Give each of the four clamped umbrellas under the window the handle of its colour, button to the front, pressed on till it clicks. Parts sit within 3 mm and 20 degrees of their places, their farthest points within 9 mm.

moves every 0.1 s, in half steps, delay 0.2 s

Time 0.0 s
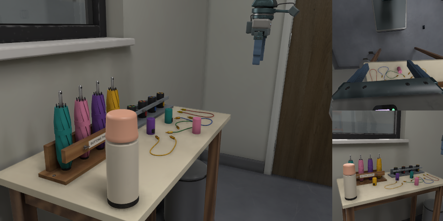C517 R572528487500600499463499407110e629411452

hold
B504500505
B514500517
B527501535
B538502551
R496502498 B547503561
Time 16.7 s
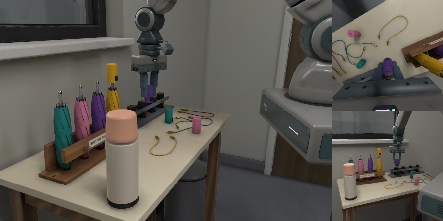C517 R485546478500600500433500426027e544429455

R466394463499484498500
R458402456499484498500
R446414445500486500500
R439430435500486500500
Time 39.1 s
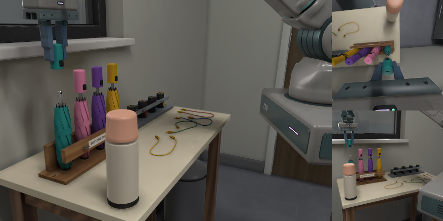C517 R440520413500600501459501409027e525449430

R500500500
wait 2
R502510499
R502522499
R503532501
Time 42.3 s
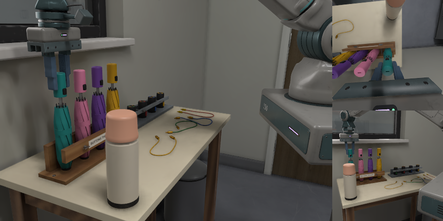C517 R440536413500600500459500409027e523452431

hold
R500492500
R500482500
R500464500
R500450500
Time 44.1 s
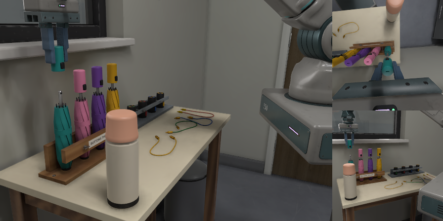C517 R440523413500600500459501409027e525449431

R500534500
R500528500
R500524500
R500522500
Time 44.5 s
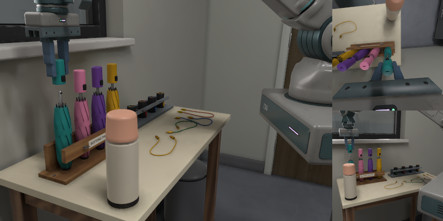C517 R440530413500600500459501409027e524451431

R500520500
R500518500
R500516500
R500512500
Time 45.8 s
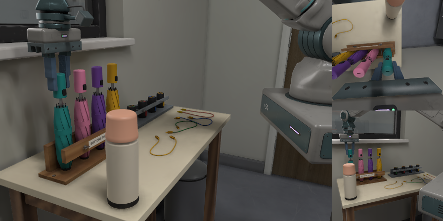C517 R440537413499600500459500409027e523452431

R500546500
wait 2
R500522500
R500502500
R500498500
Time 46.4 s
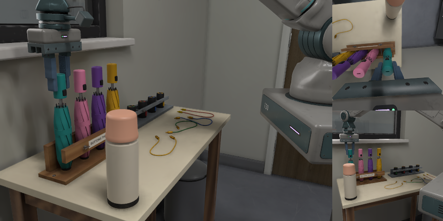C517 R440537413500600500459500409027e523453431

R500496500
hold
hold
R500496500499500498525
hold
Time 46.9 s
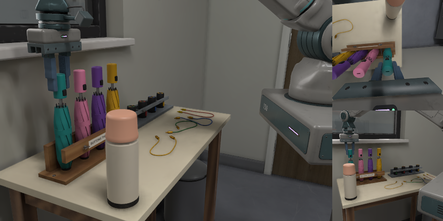C517 R440537413500600500459500409027e523452431

hold
R500502500502500499500
R503496501
R504484499500500500500
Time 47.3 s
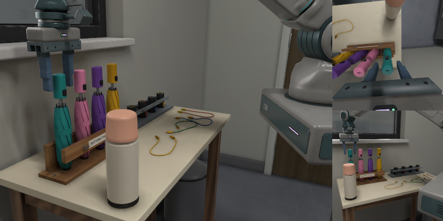C517 R440536413500600500459500409052e523452431

R511462495
R524438489
R543426481
R562426473
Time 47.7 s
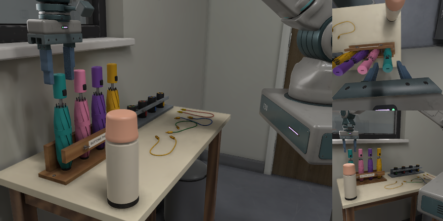C517 R444526411500600500459500409052e526447431

R571440469
R567460470
R550478478
R528490488
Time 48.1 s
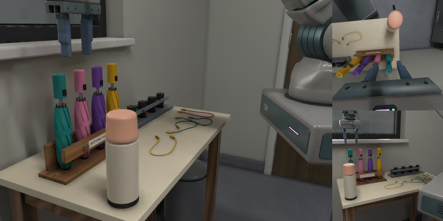C517 R457515405500600500459500409052e539434429

R513496494
hold
hold
hold
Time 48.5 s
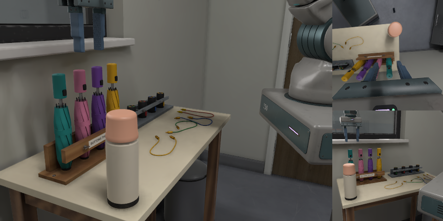C517 R461514403500600500459500409052e542431429

hold
hold
hold
hold
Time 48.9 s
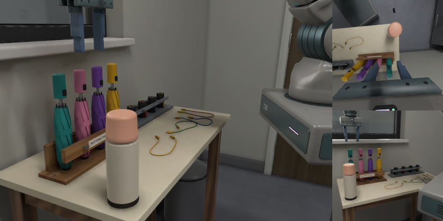C517 R461514403500600500459500409052e542432429

hold
hold
hold
hold
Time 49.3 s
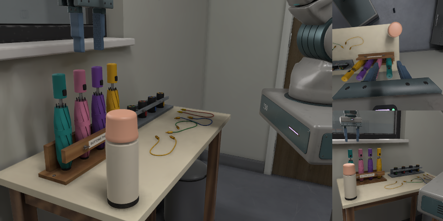C517 R461514404500600500459500409052e542432429

done
